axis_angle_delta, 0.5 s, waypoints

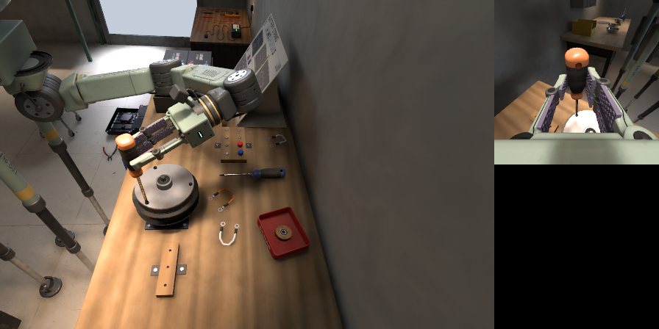R 535 -368 258, -89 -33 -32, -34 94 0, 32. Camera 649 -766 636, 18 66 -73, 98 -19 7

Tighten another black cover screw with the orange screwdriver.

position: 0.0 -0.2 -0.6; rotation: 0.01 -0.02 -1.00 8.3; gripper: 0.0
